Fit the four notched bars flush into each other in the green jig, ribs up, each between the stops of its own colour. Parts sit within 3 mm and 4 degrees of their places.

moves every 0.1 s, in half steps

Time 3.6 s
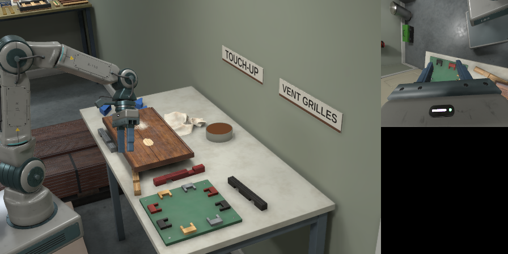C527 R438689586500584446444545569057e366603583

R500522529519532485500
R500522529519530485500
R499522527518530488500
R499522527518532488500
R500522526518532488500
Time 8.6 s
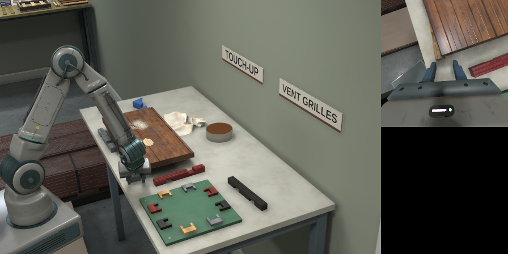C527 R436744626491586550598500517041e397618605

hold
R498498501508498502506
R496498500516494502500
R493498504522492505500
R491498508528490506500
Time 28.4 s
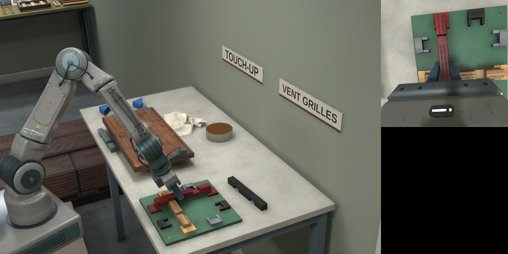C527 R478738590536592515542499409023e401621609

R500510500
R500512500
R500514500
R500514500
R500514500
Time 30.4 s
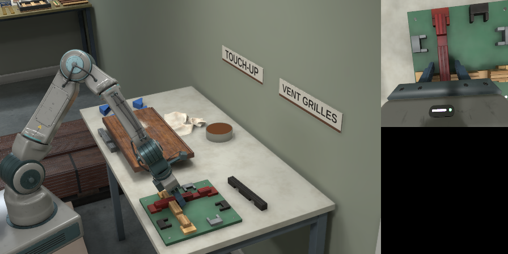C527 R478742590536592515541499409051e403623610

R500480500
R497462499
R491462497
R481476493500500500486
R476490489
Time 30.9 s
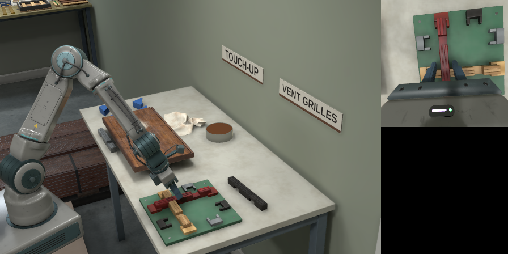C527 R476735589536592515541499409037e398619608

R474498489500500500467
R483504492
R492508495
R496512498
R497514499
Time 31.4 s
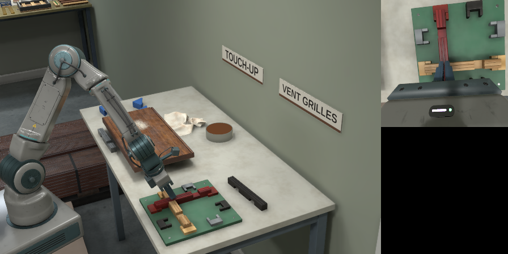C527 R472736587536592515541499409003e397617606

R500516500
R500518500
R500526500
R500532500
R500534500
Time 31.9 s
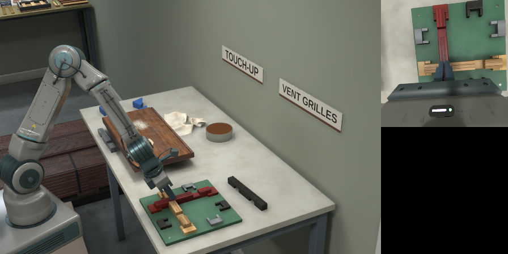C527 R472737587537591516541499409003e398618605

hold
hold
R501512502
R500488504498500504500
R496462524501500497500
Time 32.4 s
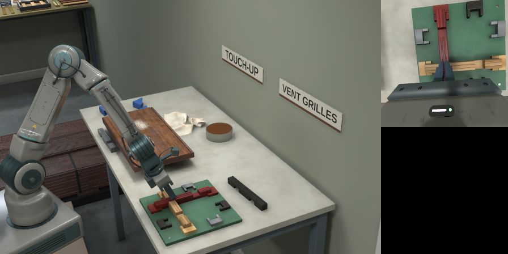C527 R472735588537592515541499409003e396617605

R490440547503500491500
R479452571506500487500
R474474588507500486500
R469488599507500486500e451480491
R464494599506500484540e458488501
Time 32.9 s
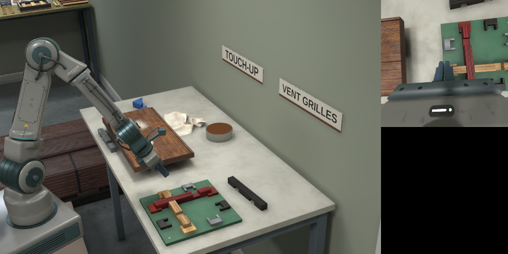C527 R466726610548585521541499409003e381609601

R460498597506498487540e459494517
R458500594507498488540
R457498595507500488520
R453498593504500488500
R451498589505500490500
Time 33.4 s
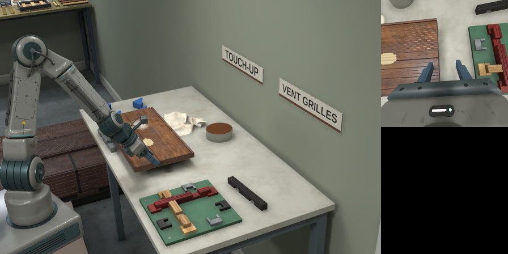C527 R453725635557578525542498409057e367610612

R447500587505500492500
R440500584504500495500e412528559
R436500582502500496500e405532552
R431500581e412528533
R427500576502500499500
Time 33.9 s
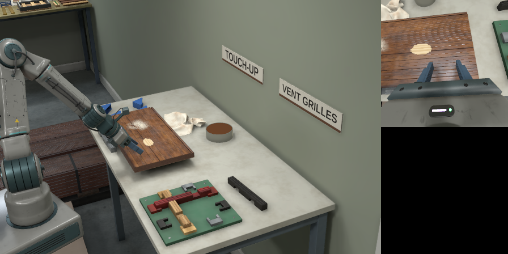C527 R436725658560575527542499409057e344617624

R423500569
R421502566499500503500
R418502565497498507500
R416502562497498507500
R414502558497500507500e496486476
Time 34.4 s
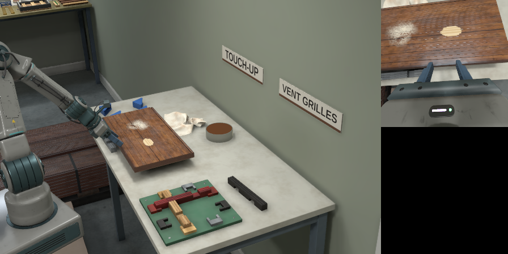C527 R413725675557578527543500409057e332617621

R413502557497500507500e507486478
R422500548498500508500e511488484
R429500541497498509500e515490490
R447500532e514494496
R465500520498500504500
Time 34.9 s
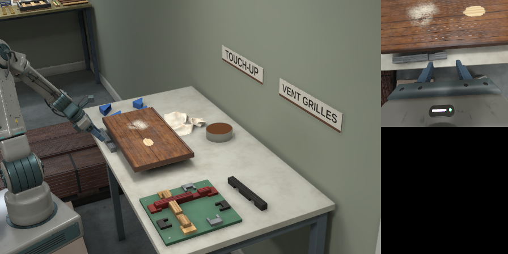C527 R395726686553581525543500410057e334614617

R480500510
R492500505
hold
hold
hold
R513520508500498500500
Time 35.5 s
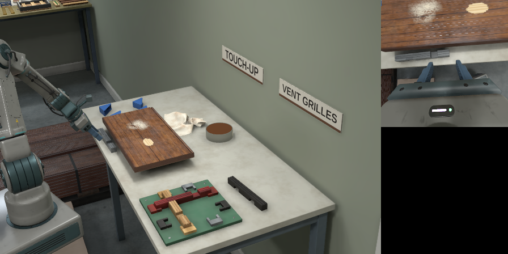C527 R393726687552582524542500409057e335614617

R524536518501496497500e504524543
R527542520e506526546
R523534514500498500500e503524538
R516522506
R508512505
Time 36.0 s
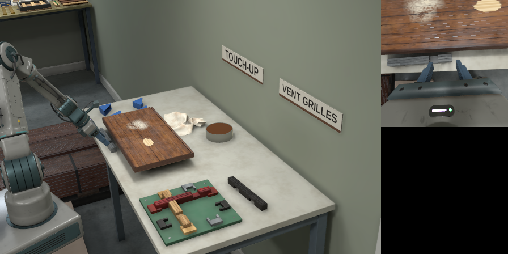C527 R399734691552581525545499410057e336620627

R503504501
hold
hold
hold
R508510502
R518522505
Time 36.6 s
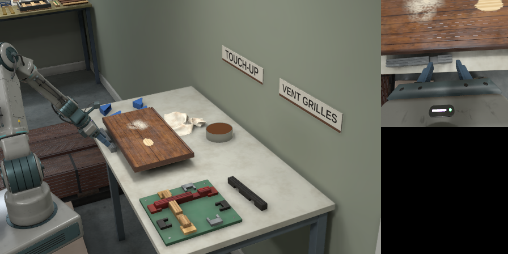C527 R400736691552581525545499411057e335621629

R522528507
R516524506
R511518502
R507510503
R504506502
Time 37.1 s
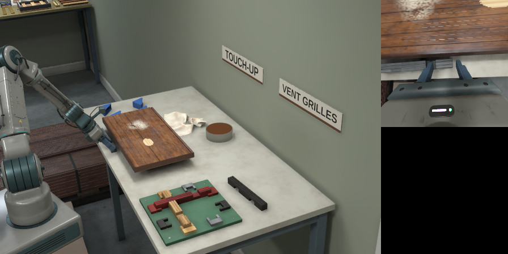C527 R404741693552581525545499411057e336626634

hold
hold
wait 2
R500502500500502500493
R500502500500502500475
R502502499500500500500
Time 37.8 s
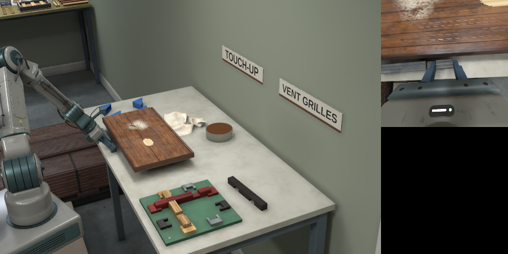C527 R404742693552581525544499410042e336626635

hold
hold
R500500500500500500490
R496498493
R490492485
R485482481
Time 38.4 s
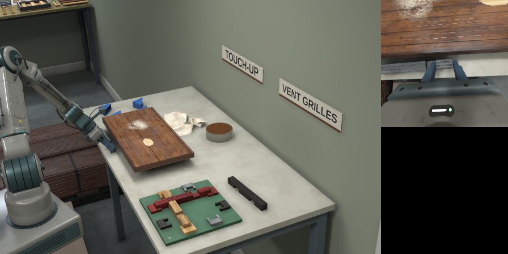C527 R403741691552581525544499410042e335626634

R487472480
R492464488
R498458494
R506450494
R512446485
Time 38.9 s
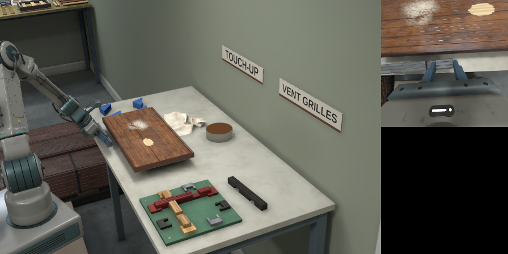C527 R401731688552581525544499410042e338618624

R531450463
R551460446
R564474433
R568486425
R570494421
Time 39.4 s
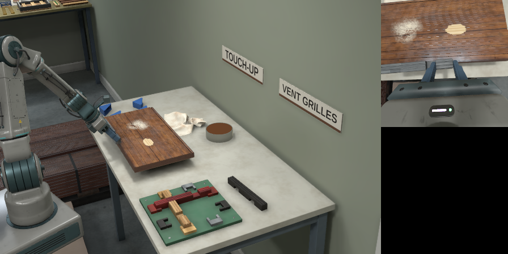C527 R415722674552581525544499410042e347610611

R571498423
R571500423500502500500
R570500421
R570498421
R570498421502502499500
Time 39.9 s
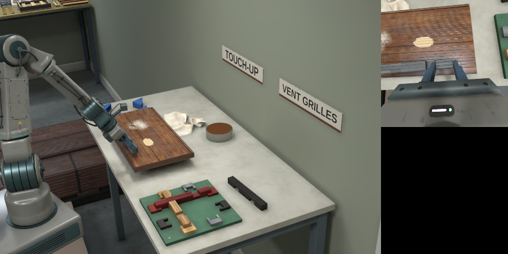C527 R434722652552582524544499410042e355607607

R569498422
R569500422e548496483
R570500421e556496476
R571498418e550500482
R566498422e547504491
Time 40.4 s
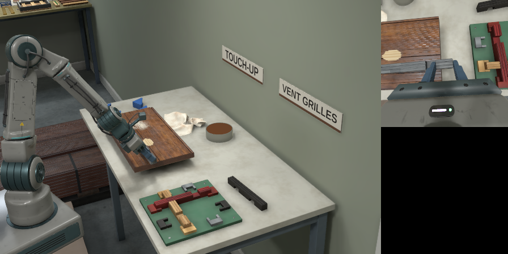C527 R453722631553581524543499410042e367607603

R568498420e546508501
R569498419502502499500
R567498419
R567498419
R567498416500502500500
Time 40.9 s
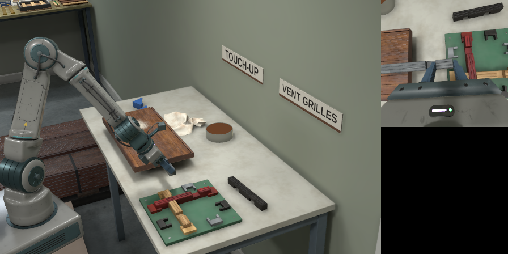C527 R472722609553581524543499410042e380611605

R567498416
R565498417
R565500417e570532502
R565500417e573536498
R564502415501502497500e572536489
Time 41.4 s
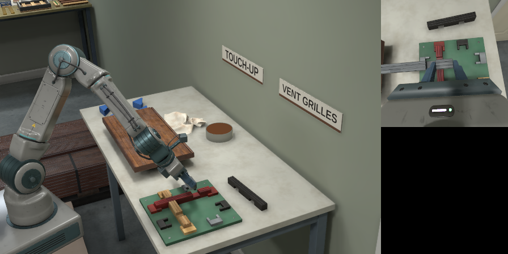C527 R490722587552582524542500409042e399619606

R563504417
R555514426
R545524440
R530528462
R516526480
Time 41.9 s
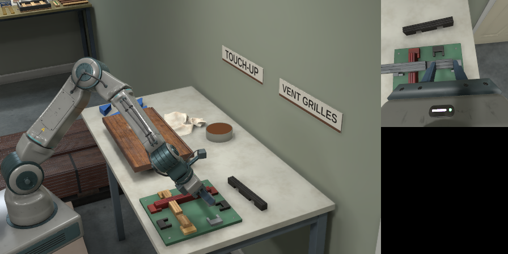C527 R503727569553581524541499409042e415629601

R505518492
R501508497
hold
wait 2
R499502498
R498506497499500503500
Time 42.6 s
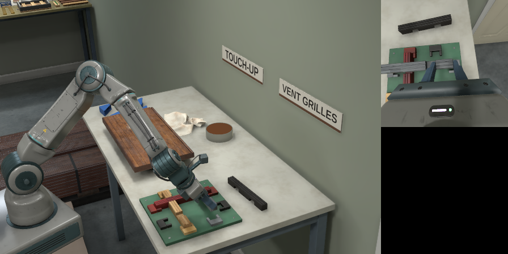C527 R504730568553581523541499409042e418630600

R500510496
R500510496498502501500
R500510496498502501500
R499510498
R499510498
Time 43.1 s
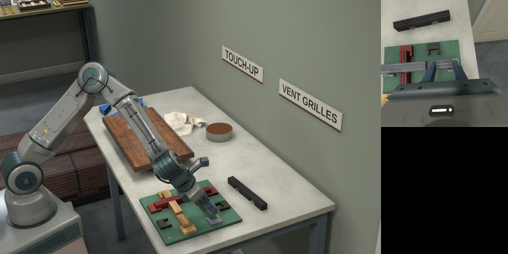C527 R504733567552582522541498409042e419632601

R497510499
R498510501
R500512500
R501514502
R500512500
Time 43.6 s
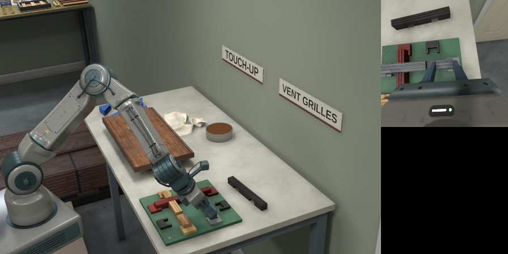C527 R503735567552582523541500409042e421633600

R500514500
R500514500497500499500
R502514499
R500498500497500499500
hold
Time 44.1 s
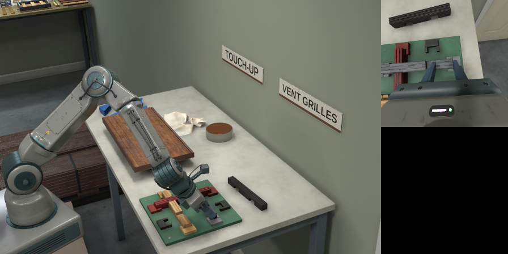C527 R503738567552582523541500409042e422634600

hold
hold
hold
hold
R500502500503500501500
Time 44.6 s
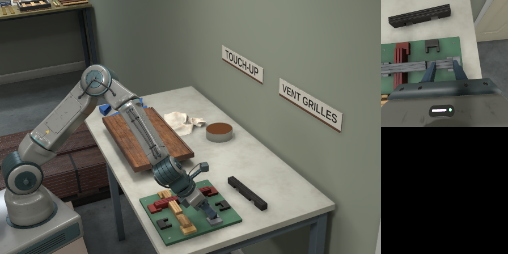C527 R503737567552582522541498409042e421634601

R502506499507500503500
R502508499509500503500
R500508500509500503500
hold
hold
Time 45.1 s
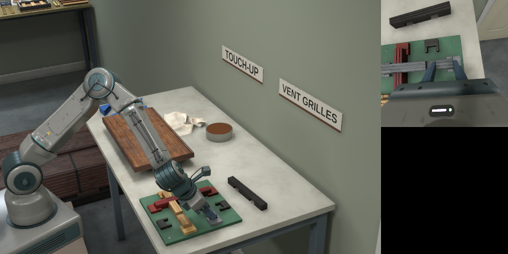C527 R504739567550582527541504409042e423635598

hold
R500500500500500500515
hold
hold
hold
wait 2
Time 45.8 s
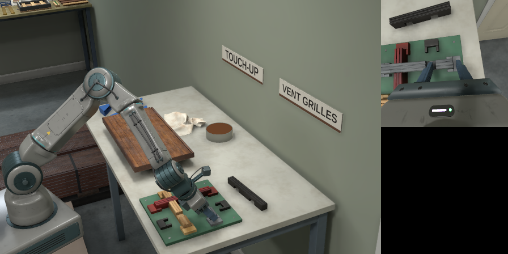C527 R504739567550582526541504409057e423635598

R500480500
R499460503498500501500
R494452513495500508500
R489458526494500516460
R482478542489500524460e475496550
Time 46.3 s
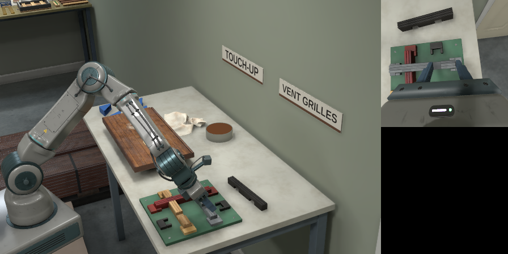C527 R502730569545586524541504409045e418631601

R477496553484498527461e480512565
R477504560482498531500
R477504560484500530500
R476504558484500530500
R475504557485498531500
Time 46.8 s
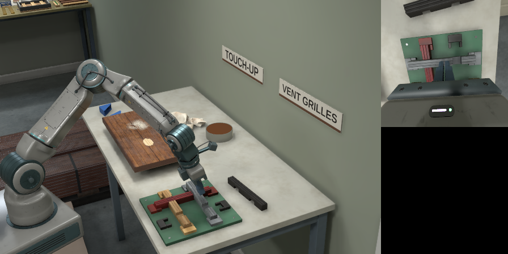C527 R496730585521597510541501409003e413636618

R479502552485498529500
R481504544486500523500
R486508530490500518500
R491512520494500513500
R497518509
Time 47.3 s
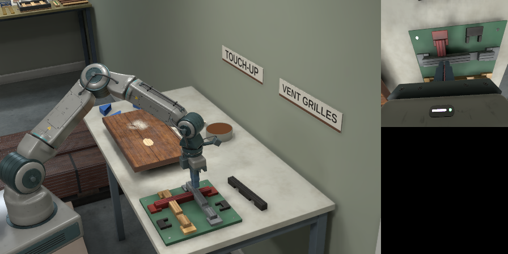C527 R492732595501600499541498409003e413643626

R498522504499500503500
R500520500
R502516499
R501514497
R499518498
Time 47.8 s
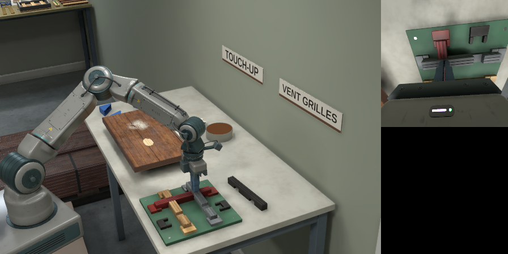C527 R491736595500600499541499409003e415645627

R499522498
R499522498
R499522498e505516508
R500526500
R500528500
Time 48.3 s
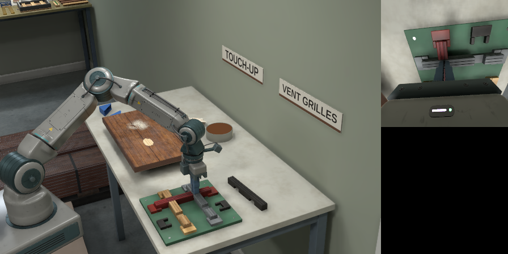C527 R491738595501600499541499409003e415647628

hold
hold
R499504498
R502484499500500500500
R503474501504504488500
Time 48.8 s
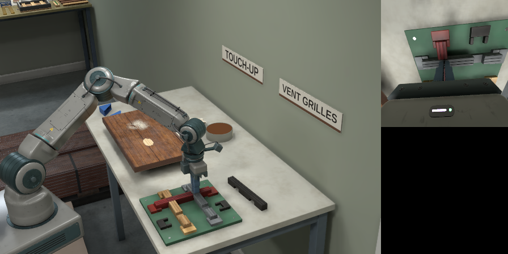C527 R492736595501600499541499409003e415646627

R506474501509508477500
R507482503512512471500
R511488502513514468500
R511488502512514466500
R511488502509514466500
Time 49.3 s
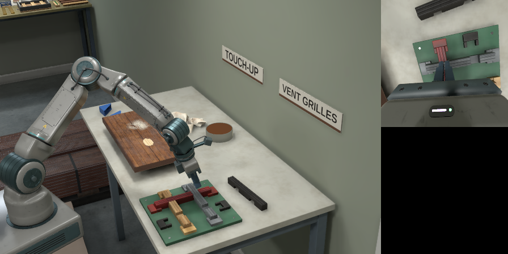C527 R494731596530595508530499405003e407636625

R513488501509516466500
R514488503509516466540
R517486501507518467540e478474488
R517484501505520468537
R519484500504522469500
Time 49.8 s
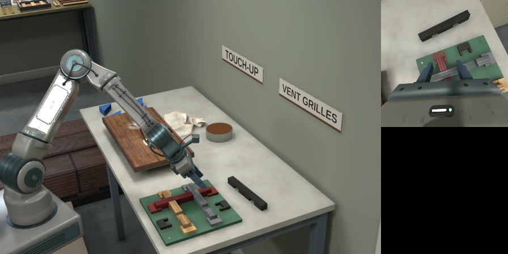C527 R498728597559581507514499401058e400628621

R522486498503524472500
R527486497501528473500
R529486498499530477500
R532488498499534479500
R535490499499536484500
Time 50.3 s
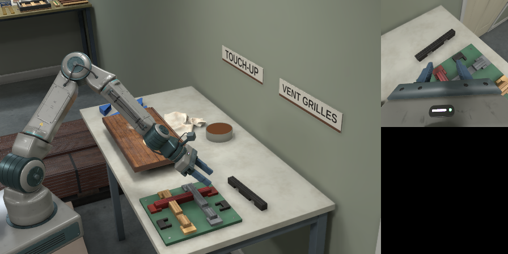C527 R506724596574566489486499401058e397634632

R539494501499536491500
R539496501499538498500
R540496500501538502500
R542496502502538503500
R543498503502538506500
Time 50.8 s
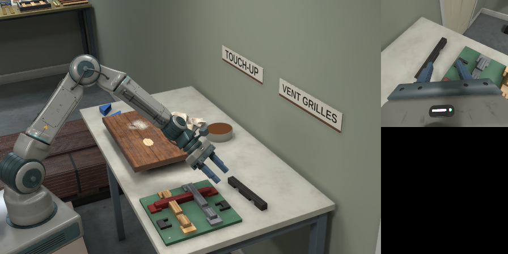C527 R517723597566566464452500412058e405632622

R543498503504536509500
R541502504507536510500
R542502506508536509500
R543504508509534511500e565550465
R545502507511534510500e569556455
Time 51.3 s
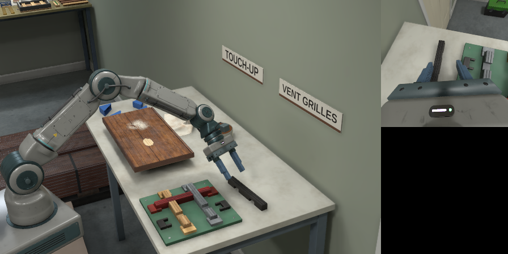C527 R528724598545574450426500433058e422641612

R543500503509532506500e564564463
R538502507508528505500e556568473
R529500508505520504500e543558482
R518498502504514502500e530544488
R510500501503508501500e516526492
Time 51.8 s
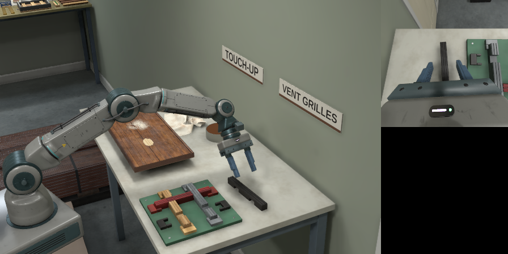C527 R536724599531579447414500450058e435656606

R506500501e509512492
R503498501e505502492
Re503500493
hold
hold
